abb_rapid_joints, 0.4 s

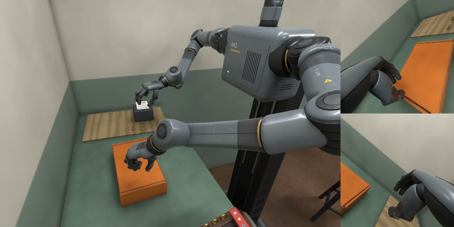R joints -19 88 -28 131 -35 -35 109, 466 -272 1075, 45 4 -89, 89 9 46, 41, tips 16 18 123, 26 76 125, 6 76 125, -13 40 67. L joints 61 64 -89 111 40 -29 53, 564 99 1012, -1 -8 -100, -81 58 -4, 26, tips 17 -26 123, 25 -68 125, 6 -68 124, -13 -40 66. Torso joints 828. Base. Camera 642 586 1495, -31 -82 -48, -94 34 2
T_ROB_R: MoveAbsJ [-19.5,87.7,-27.7,130.9,-34.8,-35.2,109.3], vmax, fine, tool0;
T_ROB_R: g_MoveTo 41.4;
T_ROB_R: Set_thumb [16.4,17.8,123.1];
T_ROB_R: Set_index [26.2,75.8,124.5];
T_ROB_R: Set_middle [5.6,75.7,124.7];
T_ROB_R: Set_ring [-13.1,40.1,67.0];
T_ROB_L: MoveAbsJ [61.2,64.2,-89.5,110.7,40.4,-28.9,52.8], vmax, fine, tool0;
T_ROB_L: g_MoveTo 26.0;
T_ROB_L: Set_thumb [17.2,-25.7,123.1];
T_ROB_L: Set_index [25.5,-68.3,124.7];
T_ROB_L: Set_middle [5.6,-68.3,124.4];
T_ROB_L: Set_ring [-13.1,-40.5,66.4];
Set_torso [827.9];
Set_base [0.0,0.0,0.0];

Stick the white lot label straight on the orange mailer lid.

T_ROB_R: MoveAbsJ [-49.2,77.2,7.6,122.0,-65.5,-14.7,135.1], vmax, fine, tool0;
T_ROB_R: g_MoveTo 41.2;
T_ROB_R: Set_thumb [16.3,17.7,123.1];
T_ROB_R: Set_index [26.3,75.5,124.5];
T_ROB_R: Set_middle [5.6,75.3,124.3];
T_ROB_R: Set_ring [-13.1,40.1,67.2];
T_ROB_L: MoveAbsJ [61.8,64.4,-89.8,111.1,41.0,-29.5,52.7], vmax, fine, tool0;
T_ROB_L: g_MoveTo 26.3;
T_ROB_L: Set_thumb [16.9,-25.0,123.3];
T_ROB_L: Set_index [25.0,-68.3,124.7];
T_ROB_L: Set_middle [5.6,-68.6,124.3];
T_ROB_L: Set_ring [-13.2,-40.5,66.5];
Set_torso [826.0];
Set_base [0.2,0.0,0.0];
